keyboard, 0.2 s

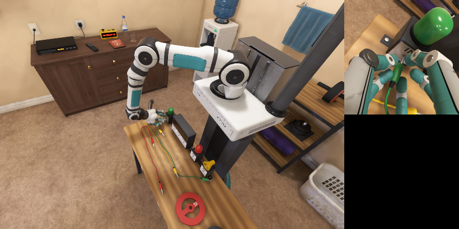R -16 871 763, 69 61 40, 32 25 -92, 28, tips 0 -22 147, 20 -6 147, 13 17 147, -13 18 147, -21 -7 147. Base. Camera 931, 5 73 68, 100 -6 0

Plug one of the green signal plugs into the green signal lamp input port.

> d1 r1 w1 x1
